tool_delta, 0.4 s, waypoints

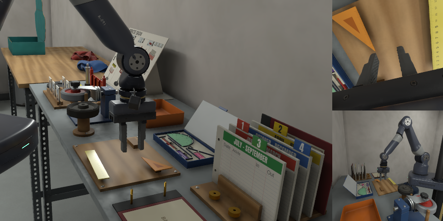R -67 378 848, 2 100 -5, -91 0 -42, 36. Base. Camera 426, 2 31 95, 100 -5 0

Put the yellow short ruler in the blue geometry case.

R543599503499493503500 B500500500
